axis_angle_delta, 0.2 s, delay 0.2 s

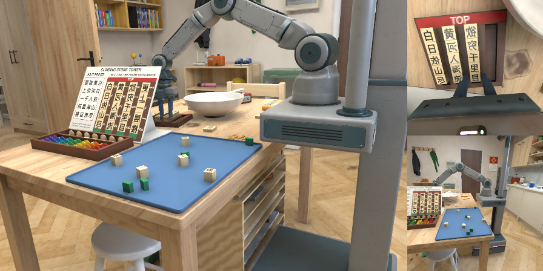R 683 13 48, 1 0 -100, -98 -22 -1, 31. Base. Camera -159 1058 334, 51 -81 -28, -85 -52 -5

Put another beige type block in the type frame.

position: -4.8 -0.5 2.7; rotation: -0.01 -0.06 1.00 1.0; gripper: 3.8
base: 0.0 0.0 0.0
